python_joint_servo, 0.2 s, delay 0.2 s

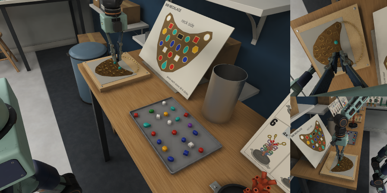R joints -32 49 5 83 -5 49 -43, 500 337 83, 0 0 -100, 99 -13 0, 10. Torso joints 400. Base. Camera 163 -380 489, 44 64 -63, 83 -56 2
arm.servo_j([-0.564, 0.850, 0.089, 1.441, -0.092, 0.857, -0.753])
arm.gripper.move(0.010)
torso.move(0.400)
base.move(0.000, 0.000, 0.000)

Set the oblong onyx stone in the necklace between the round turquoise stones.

arm.servo_j([-0.565, 0.890, 0.105, 1.418, -0.110, 0.835, -0.800])
arm.gripper.move(0.000)
